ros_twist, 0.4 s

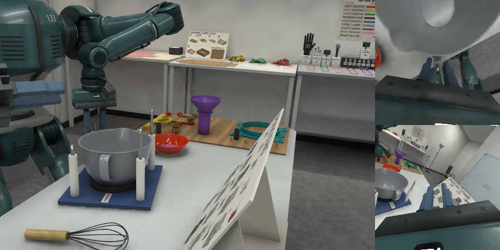R 568 -218 307, 24 97 -1, 69 -16 71, 20. L 318 53 119, -1 0 -100, -42 -91 0, 28. Base. Camera 1096 -540 439, -58 76 -29, 79 62 4

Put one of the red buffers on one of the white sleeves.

right_twist: {linear: {x: 0.000, y: 0.000, z: 0.000}, angular: {x: 0.00, y: 0.00, z: 0.00}}
right_gripper: {position: 0.020}
left_twist: {linear: {x: 0.000, y: 0.000, z: 0.024}, angular: {x: 0.00, y: 0.00, z: 0.02}}
left_gripper: {position: 0.037}
cmd_vel: {linear: {x: 0.000, y: 0.000}, angular: {z: 0.000}}
